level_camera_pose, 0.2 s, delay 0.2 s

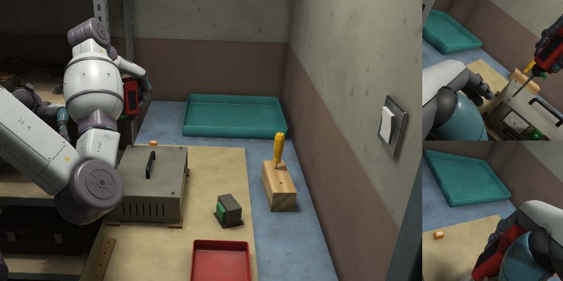R -233 489 1199, 1 100 1, 82 -1 57, 36, tips 23 28 153, 34 85 154, 9 84 154. L -394 614 1231, 56 39 -73, -80 0 -60, 105, tips 21 5 153, 30 -121 155, 6 -121 154. Base. Camera 1549, 1 45 89, 100 -3 0
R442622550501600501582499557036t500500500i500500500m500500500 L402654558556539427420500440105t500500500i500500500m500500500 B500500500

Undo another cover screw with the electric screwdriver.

R442622550500600501582499557020t503535489i498482495m499484494 L401653558
